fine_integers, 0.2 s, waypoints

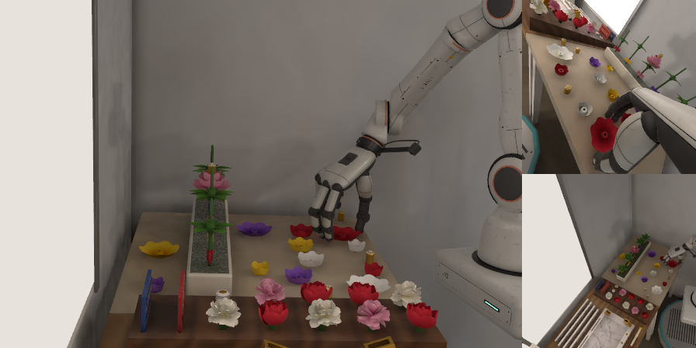R 313 -301 27, 0 0 -100, 96 27 0, 81, tips 21 16 176, 33 117 178, 9 119 178, -14 57 94, -30 55 84. Base. Camera 1030 1157 553, -32 -92 -24, -95 31 5
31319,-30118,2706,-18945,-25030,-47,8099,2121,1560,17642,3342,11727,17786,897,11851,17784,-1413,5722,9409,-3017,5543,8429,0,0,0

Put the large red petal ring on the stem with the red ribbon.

31325,-30116,2707,-18946,-25030,-48,7580,2121,1660,17642,3342,11627,17786,897,11951,17784,-1413,5722,9310,-2969,5573,8361,-14,-6,0
